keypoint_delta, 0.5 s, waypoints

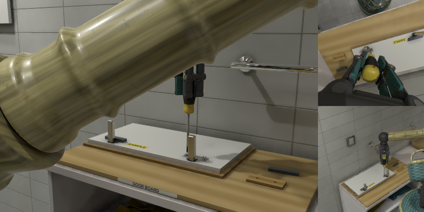R 73 135 839, 0 100 1, -41 -1 91, 31. Camera 344, 0 21 98, 100 0 0

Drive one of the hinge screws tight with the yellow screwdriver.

R500500502521500539481500461
